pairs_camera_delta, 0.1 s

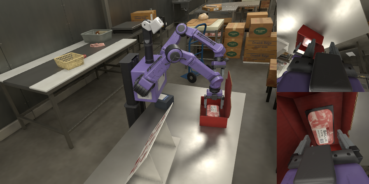R 517 97 1343, 12 86 49, -95 -4 30, 94. L 613 -112 1495, 1 99 13, 100 -2 7, 50. Base. Camera 883, -12 -86 -49

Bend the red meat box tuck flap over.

R: position x=-25 y=-21 z=-47 rotation rx=+3.1 ry=-7.7 rz=-6.6 | L: position x=+2 y=-17 z=-63 rotation rx=-19.9 ry=+7.1 rz=+6.5
